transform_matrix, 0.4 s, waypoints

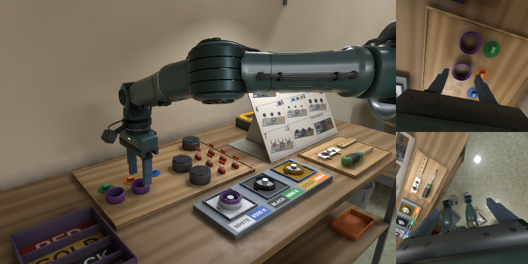R 399 -119 312, 0 0 -100, 0 -100 0, 110. L 189 722 53, 0 1 -100, 71 71 1, 60. Base. Camera -494 521 447, 93 7 -37, 8 -100 1
right matrix: 1.000 0.000 0.000 0.399 0.000 -1.000 0.001 -0.119 0.000 -0.001 -1.000 0.312; gripper: 0.110
left matrix: -0.707 0.707 0.002 0.189 0.707 0.707 0.006 0.722 0.003 0.006 -1.000 0.053; gripper: 0.060
base: 0.000 0.000 0.000

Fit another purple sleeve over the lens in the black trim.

right matrix: 1.000 0.000 0.000 0.399 0.000 -1.000 0.000 -0.119 0.000 0.000 -1.000 0.312
left matrix: -0.708 0.706 0.001 0.187 0.706 0.708 0.007 0.721 0.004 0.006 -1.000 0.033; gripper: 0.055
